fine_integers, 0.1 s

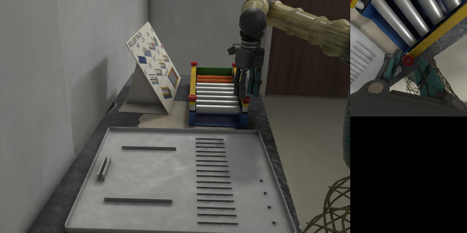R 464 -210 889, 0 0 -100, -89 -46 0, 45. Base. Camera 720 989 1335, -1 -91 -41, -100 1 1
46367,-20984,88932,-26805,16383,-31,4459,0,0,0

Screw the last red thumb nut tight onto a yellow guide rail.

46406,-20895,92205,-26835,16342,2,4457,-1,2,-3
